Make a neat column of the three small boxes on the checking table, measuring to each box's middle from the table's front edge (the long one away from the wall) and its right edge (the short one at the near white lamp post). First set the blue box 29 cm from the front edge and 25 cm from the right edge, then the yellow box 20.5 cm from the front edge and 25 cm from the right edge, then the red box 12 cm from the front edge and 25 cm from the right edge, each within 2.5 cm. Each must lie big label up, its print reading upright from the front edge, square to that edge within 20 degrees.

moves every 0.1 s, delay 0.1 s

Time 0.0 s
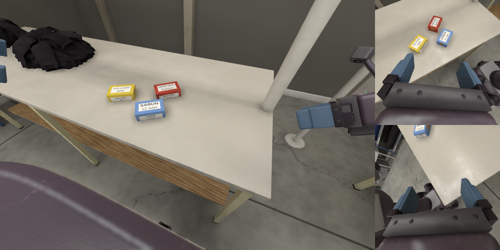C549 R570560307431563535569543558094e629590231 L400538327564555554554517418094e362576244

hold
L505499503498501501500
L513498507496502504500
L525497514493504507500
L536498520490506509500
L543501524489507510500
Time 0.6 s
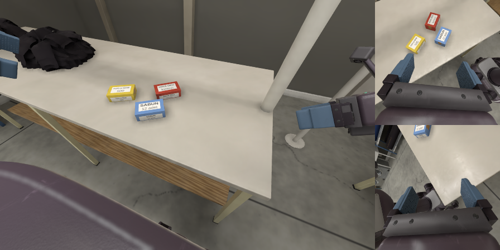C549 R570560307431563535569543558094e629590231 L410537333562565545548514413094e358566253

L546506527489508510500
L546512528490508508500
L544518528491507506500
L541525526494507503500
L539531525495506501500
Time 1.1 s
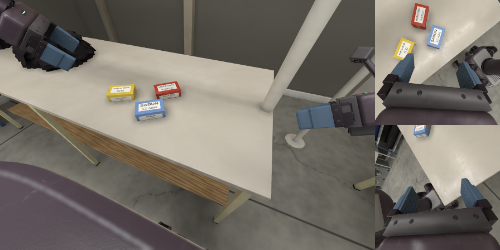C549 R570560307431563535569543558094e629590231 L430543345557578526536505407094e356548271

L535538523497506498500e508480526
L532542521498505496500
L527547517500505494500
L523549514501504492500
L519551510502504491500
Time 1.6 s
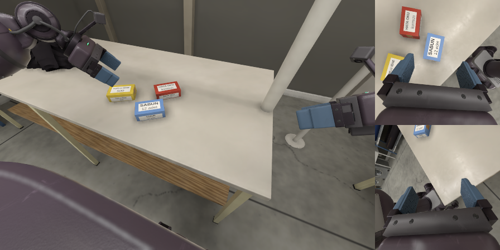C549 R570560306431563535569543558094e629589231 L446564356562576517527499404094e359539284

L516551508503503490500
L513547506503502490500
L510540504502501491500
L507530502502501494500
L505520501502501496500
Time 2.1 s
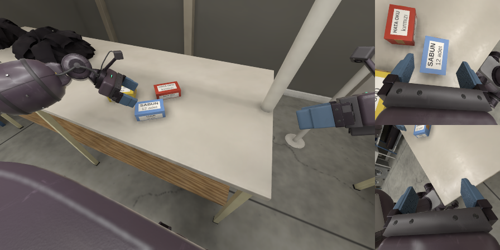C549 R570560306431563535569543558094e629589231 L453587359574565517523499403094e363557285

L502510501
L501504500500500499500
hold
L500500500
hold
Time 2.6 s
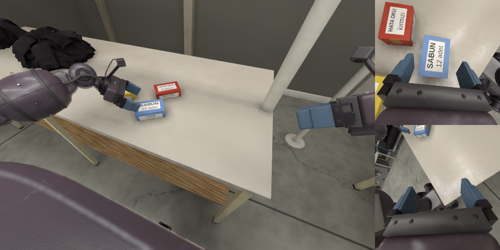C549 R570560306431563535569543558094e629589231 L454591359576563517522500402094e365563284

L502505501500499500500
L506512502
L509519503500499499500
L511523504
L512525503
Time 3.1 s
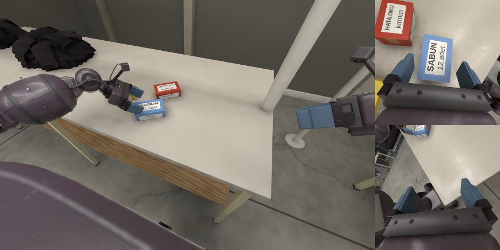C549 R570560306431563535569543558094e629589231 L457598360576562518523500403094e367567285

L512522503501500500482
L509518502
L506512501
L503506501
hold
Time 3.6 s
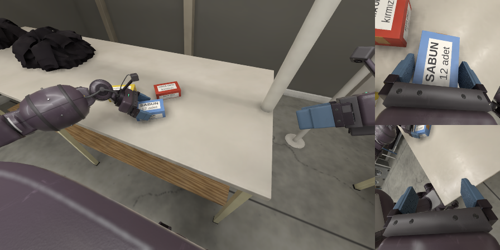C549 R570560306431563535569543558094e629589231 L461606361576562518523500403085e370572287

L500501500
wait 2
L502491500500500500506
L505481501
L516471503500503500500
L528472504500507501500
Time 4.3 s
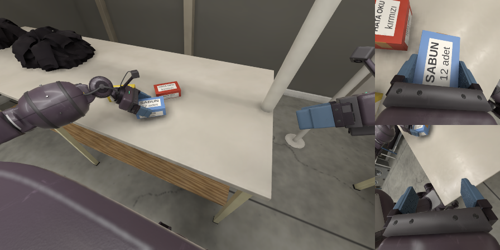C549 R570560306431563535569543558094e629590231 L462601362576562518523500403079e370571288

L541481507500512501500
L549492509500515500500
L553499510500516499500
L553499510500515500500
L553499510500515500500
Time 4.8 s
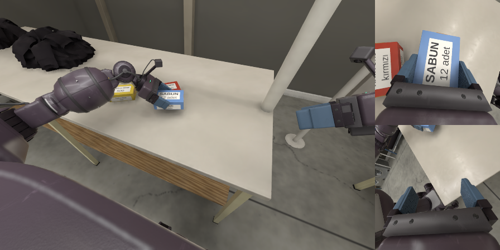C549 R570560306431563535569543558094e629589231 L485595366578563500500500400079e384573306

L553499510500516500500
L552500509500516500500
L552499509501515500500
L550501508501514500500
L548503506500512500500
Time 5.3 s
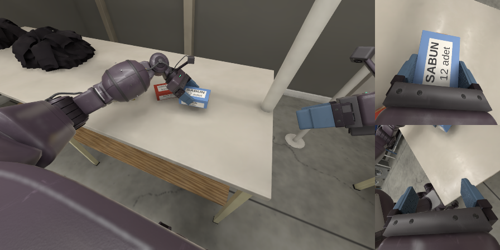C549 R570560306431563535569543558094e629589231 L515595371574563477470500405079e416577326

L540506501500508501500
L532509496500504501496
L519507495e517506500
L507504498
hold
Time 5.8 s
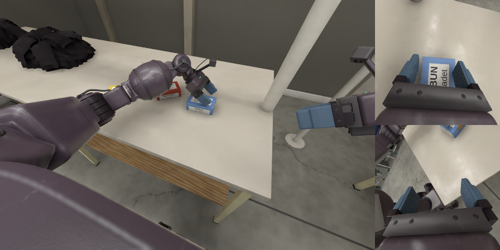C549 R570560307431563535569543558094e629589231 L529598371572563471463499407071e430579330

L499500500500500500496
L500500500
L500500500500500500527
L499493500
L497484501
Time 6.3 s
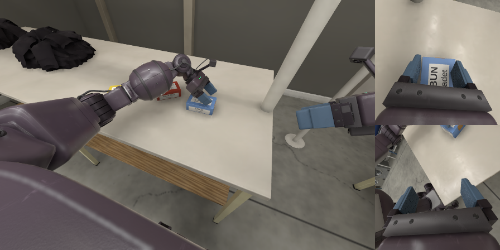C549 R570560307431563535569543558094e629590231 L528598371572563471463499407067e430579330

L485481504500498500500
L469488507500496500500
L461496508500496500500
L465499507500496499500
L475499505500497499500
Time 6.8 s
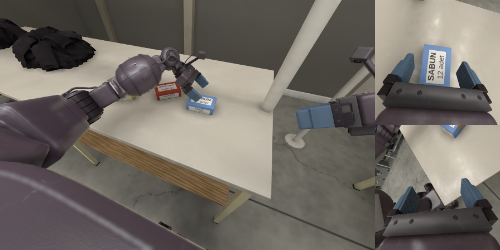C549 R570560307431563535569543558094e629590231 L517592374573563474467500406094e421576329

L483500504500498500500
L491500503
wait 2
L500500500
hold
L503505499
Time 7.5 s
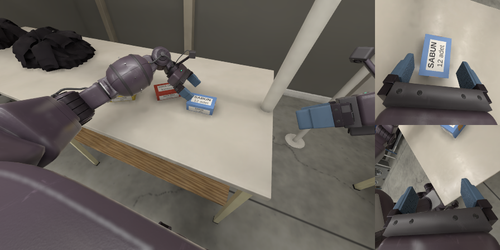C549 R570560307431563535569543558094e629590231 L510592375574563476470500405094e415575327

L506512498
L510519496
L512523496
L512523496
L511522497500500499482
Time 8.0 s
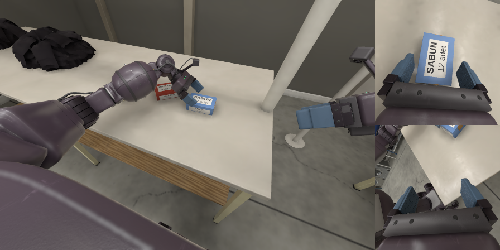C549 R570560307431563535569543558094e629590231 L515601373574563476470500405094e418580326

L508516498
L505511498
L502505499
hold
hold
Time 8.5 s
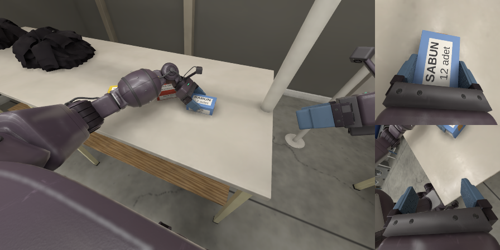C549 R570560307431563535569543558094e629590231 L517606373575562476470500405079e420582325

L501493500
L503486499
L512482498501502500500
L521486496501504501500
L527492495500505501500
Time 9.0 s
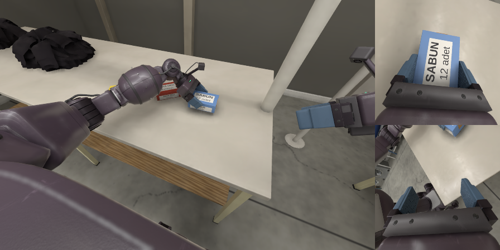C549 R570560307431563535569543558094e629590231 L522601372573563475467501406079e423580327

L525496495500504500500
L517498496500503500500
L511497498
L505499500500501500500
hold
